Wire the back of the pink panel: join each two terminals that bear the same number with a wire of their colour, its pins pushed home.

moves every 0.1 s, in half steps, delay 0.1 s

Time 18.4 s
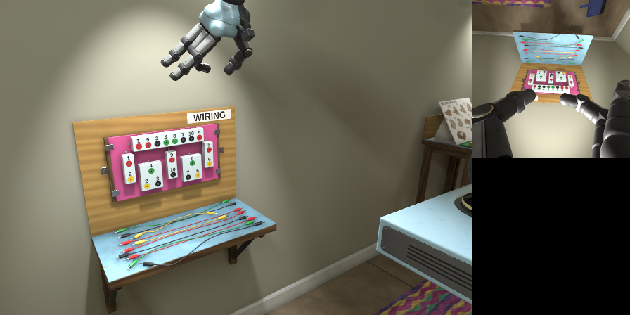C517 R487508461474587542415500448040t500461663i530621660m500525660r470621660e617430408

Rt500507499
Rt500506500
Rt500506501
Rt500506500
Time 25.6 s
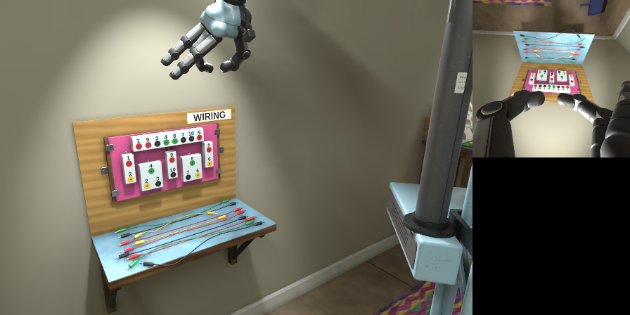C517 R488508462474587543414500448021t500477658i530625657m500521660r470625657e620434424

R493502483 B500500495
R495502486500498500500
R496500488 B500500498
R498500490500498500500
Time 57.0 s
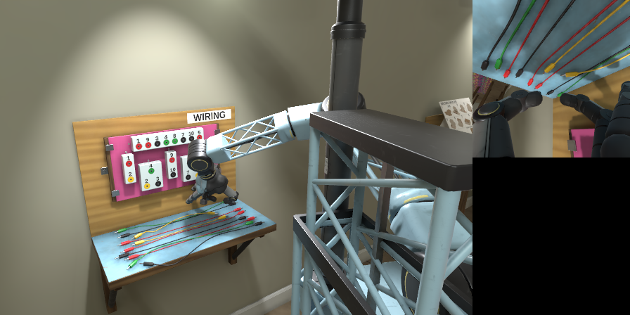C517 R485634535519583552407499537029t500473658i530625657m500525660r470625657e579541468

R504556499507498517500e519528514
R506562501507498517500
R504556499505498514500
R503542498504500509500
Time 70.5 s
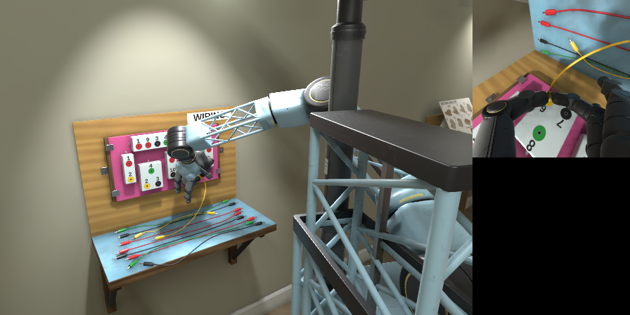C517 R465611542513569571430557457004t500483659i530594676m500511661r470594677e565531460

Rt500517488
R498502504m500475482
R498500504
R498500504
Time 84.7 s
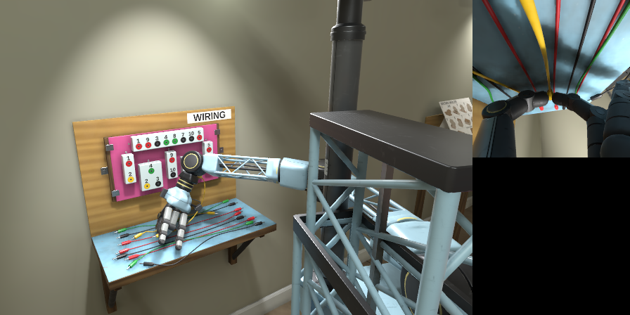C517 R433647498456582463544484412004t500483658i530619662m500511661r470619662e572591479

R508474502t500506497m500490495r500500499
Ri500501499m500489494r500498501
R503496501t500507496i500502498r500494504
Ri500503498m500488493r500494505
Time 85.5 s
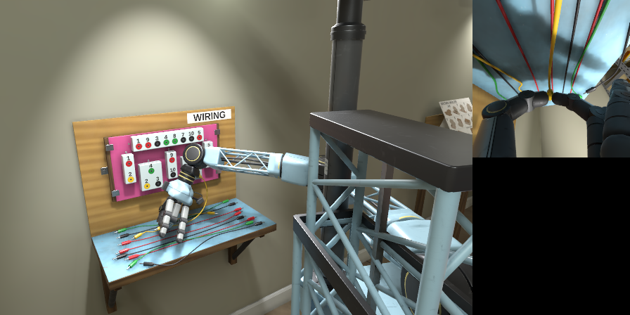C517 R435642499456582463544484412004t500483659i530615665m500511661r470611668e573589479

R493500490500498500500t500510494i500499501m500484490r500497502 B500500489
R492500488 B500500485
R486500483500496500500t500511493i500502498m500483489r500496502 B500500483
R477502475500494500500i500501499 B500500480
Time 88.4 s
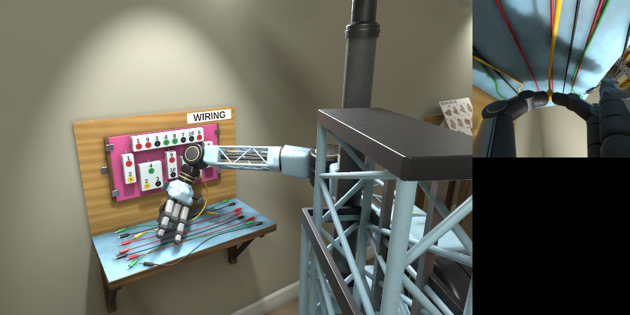C517 R435642499456582464544484411004t500483659i530602674m500511661r470595677e572580475

Re473460489
Re475460488
R507496496500502500500e480464491
R513492493499504501500e497474494
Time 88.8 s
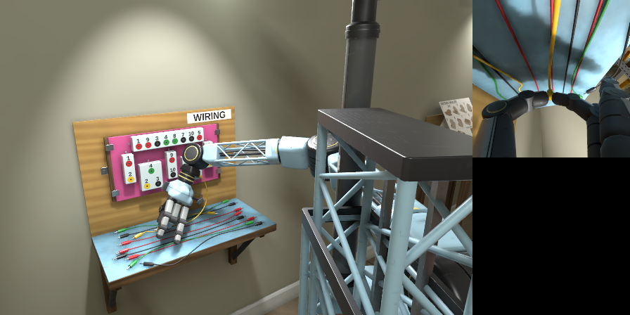C517 R435641499456582464544484411004t500483659i530602674m500511661r470595677e571571474

R524484488496510501500e521480499
R536472483494516503500
R547460475491524503500
R557450471490530504500t500510494i500506496m500484490
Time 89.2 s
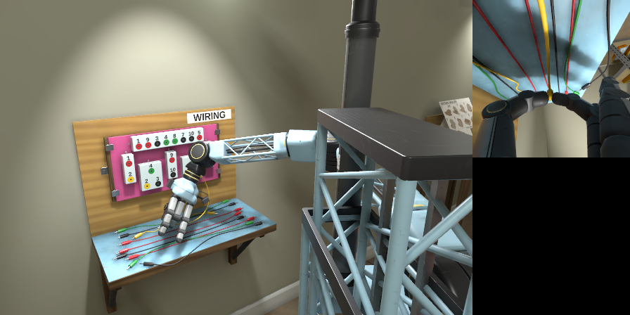C517 R440637496452581465536482408004t500483659i530602674m500511661r470595677e577565474

R569448471487534504500m500483489
R579450475487536504500t500512493m500481488
R587454484486536505500t500514492m500479486
R594458494486536505500t500515491m500476484
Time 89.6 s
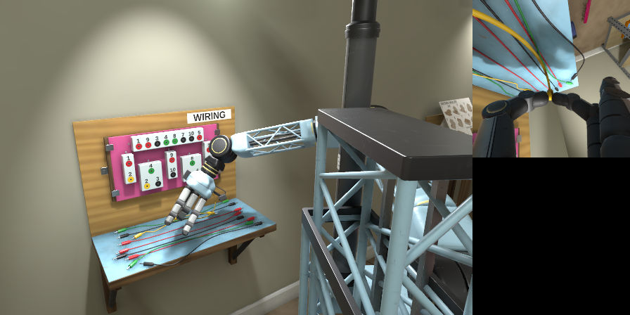C517 R453627491442577473513476404004t500483659i530603674m500511661r470595677e598552471

R595462510486536505500t500516489m500474481
R590462522486536505500
R581464534486536505500
R571466546486536502500
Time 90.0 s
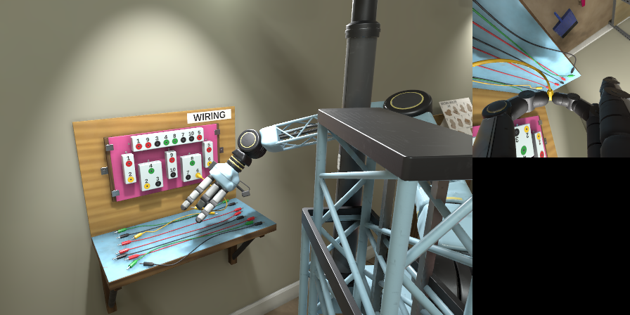C517 R471619494433572482489466407004t500484659i530603674m500511661r470595677e620541463

R559468554486536502500
R548468562487538504500
R540470566486538505500
R532470569487538504500
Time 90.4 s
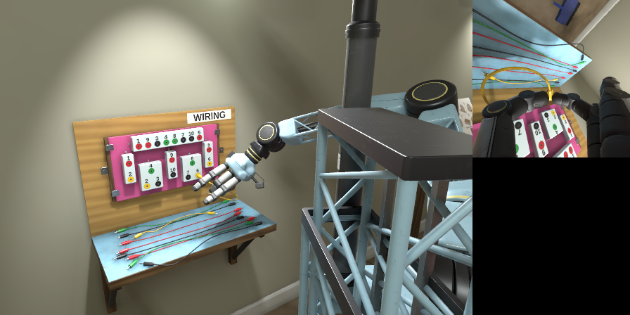C517 R482612506428570494466457416004t500484659i530603674m500511661r470595677e631534456

R528474570487538504500e477452478
R523472574489538505500e465446478
R518472574489538505500e461456485
R510476575490534504500
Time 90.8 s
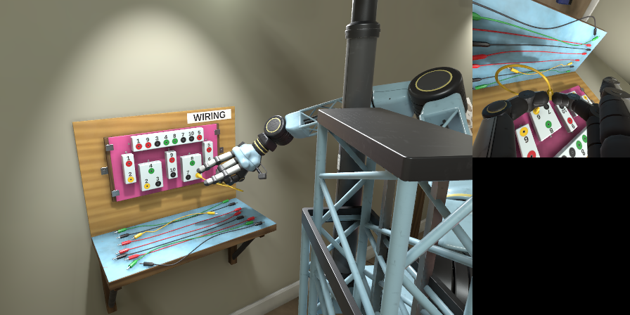C517 R487606521426567507447448433004t500484659i530603674m500511661r470595677e631527452

R501480571491530503500
R495486568493524501500
R490490559496516501500
R486494546499508501500
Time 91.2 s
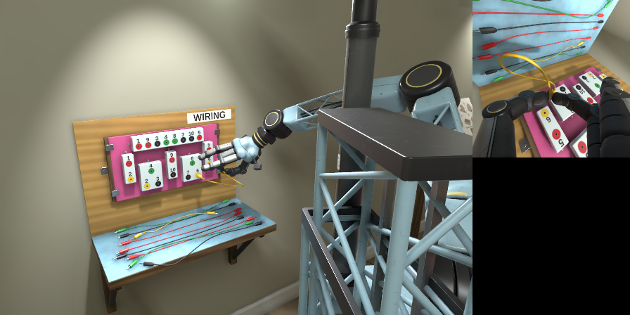C517 R487602536427567516436443448004t500484659i530603674m500511661r470595677e625523451

R486498532t500515490i500505497m500476483r500499500
R489500521t500512493i500504498m500481488r500498501
R494502511500502500500t500508495i500503498m500486491r500497501
R498502504m500487492r500498500
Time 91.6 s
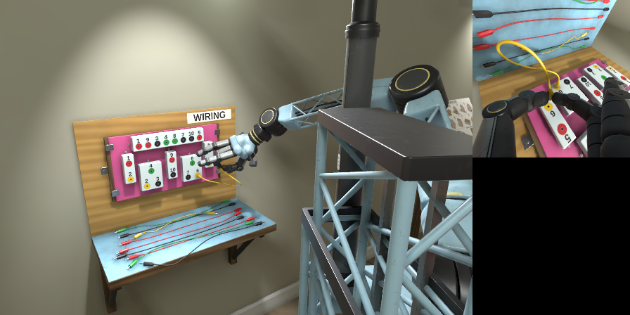C517 R485601542428567517435443449004t500484659i530606672m500511661r470593677e620525454

Ri500501499r500500499
Ri500499500r500502499
R503502500501500501500
Ri500496502
Ri500495502r500501500
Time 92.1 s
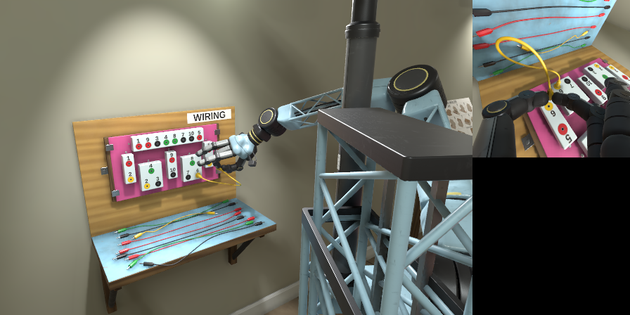C517 R484601542428567518435443450004t500484659i530605672m500511661r470594676e619525454

R500500503
R495498510i500495502
R492498518500498500500i500495502
R489498527
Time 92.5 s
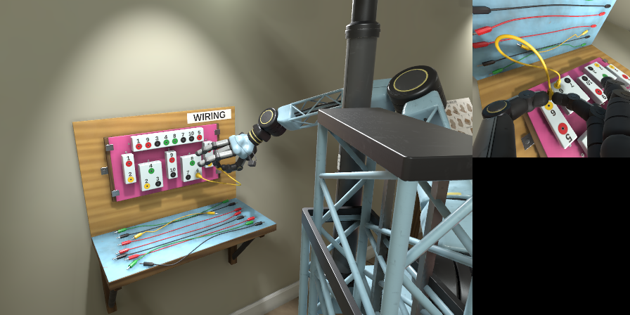C517 R484601543427566518435443450004t500484659i530599674m500511661r470595676e619526455

R488498528
R489498524501498501500
R492500518
R491504514
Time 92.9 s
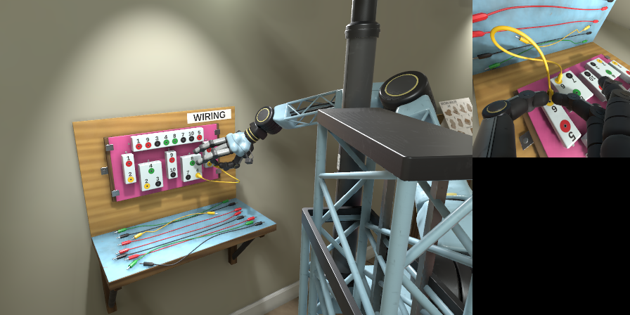C517 R481600548427566517436443449004t500484659i530595676m500511661r470595676e615530458

R488504511
R491504508
R494504508
R494502505
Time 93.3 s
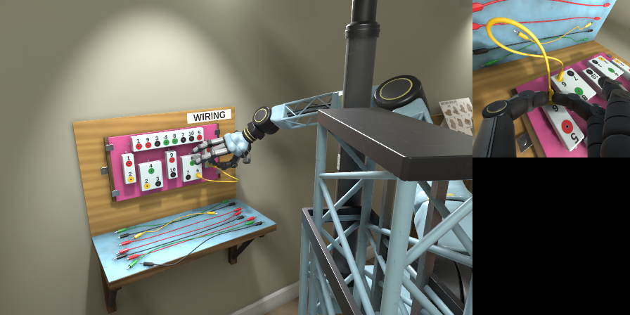C517 R479601551427566517436443448004t500484659i530595676m500511661r470595676e613532460

R496502504
R500500503
R500500503t500509495m500485491
R498500504t500510494m500483489
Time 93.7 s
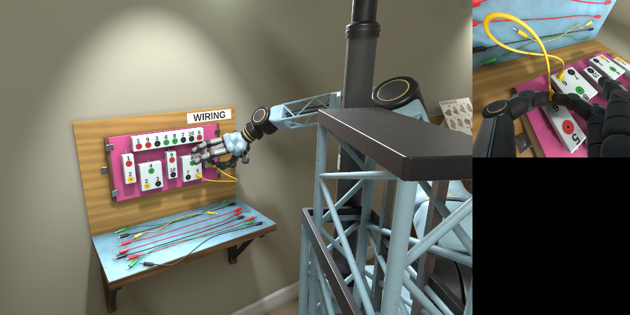C517 R478601552427566517436443448004t500484659i530595676m500511661r470595676e612532461

Rt500512493m500481487
R498502504t500513491m500478485
R501502504t500515490m500476483
R500502506t500516489m500474481
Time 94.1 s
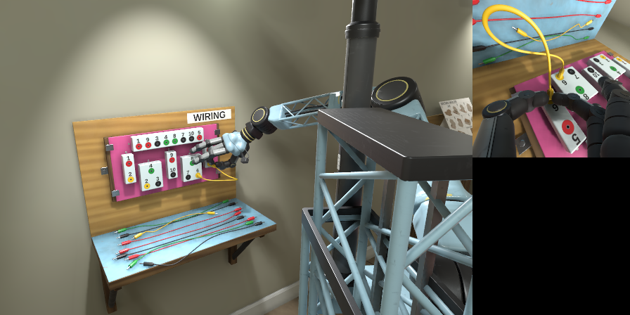C517 R477601552427566517436443448004t500484659i530595676m500511661r470595676e611533461

R498500507m500474482
R500500508
hold
R500502506
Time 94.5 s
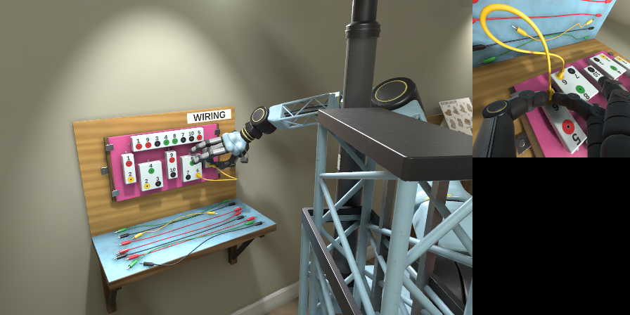C517 R477601553427566517436443448004t500484659i530595676m500511661r470595676e611533461

R500502506
hold
hold
Rt500509495m500486492
Rt500500499m500499500
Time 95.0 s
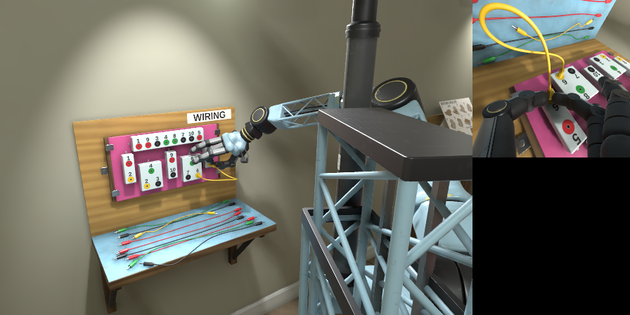C517 R477601553427566517436443448004t500484659i530595676m500511661r470595676e610533461

Rt500499500m500501500
hold
Rt500498500
Rt500497500m500501499
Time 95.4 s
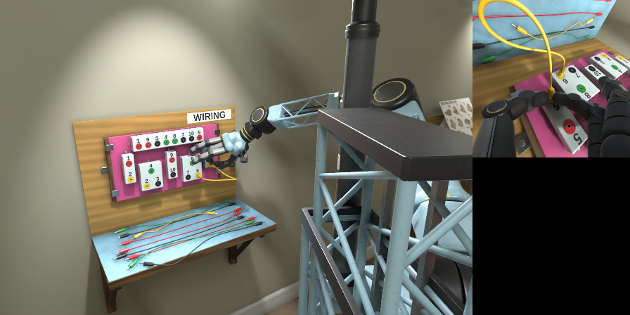C517 R477601554427566517436443448005t500483658i530595676m500512661r470595676e610533461

Rt500494500i500502499m500505499r500502499
Rt500496500i500514492m500508499r500515492
Rt500498500i500517491m500506500r500520489
Ri500516490m500502500r500519488
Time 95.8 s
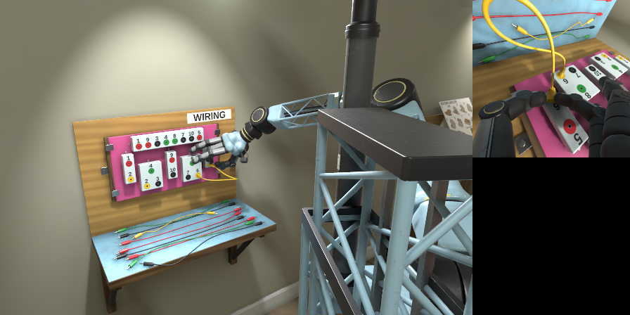C517 R477601554427566517436443448014t500479658i530599674m500516660r470598675e610533461

R503500497t500501500i500514491r500515489
R504502493i500512491r500511491
R505504487i500509493
R506506483i500504496r500504496
